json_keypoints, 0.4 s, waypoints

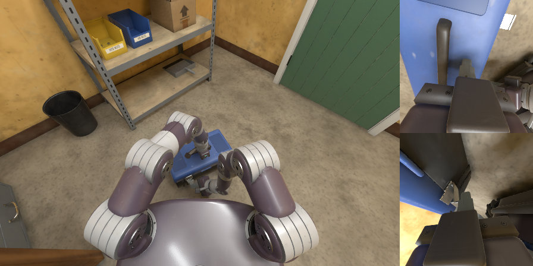R 323 43 119, 24 68 -70, -77 -30 -56, 0. L 469 -9 192, 4 -7 -100, -89 -45 -1, 0. Camera 11 1 1088, 57 1 -82, 2 -100 0
{"right": {"points": [294.8, -38.0, 202.5, 331.1, 46.3, 124.6, 315.6, 40.2, 113.4]}, "left": {"points": [464.1, -1.1, 312.1, 460.2, -14.0, 192.4, 478.0, -5.0, 192.6]}}

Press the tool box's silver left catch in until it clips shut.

{"right": {"points": [310.3, -19.5, 221.8, 356.5, 60.3, 144.3, 342.6, 53.4, 131.5]}, "left": {"points": [460.9, -0.2, 300.5, 456.3, -14.2, 180.9, 474.4, -4.9, 180.9]}}
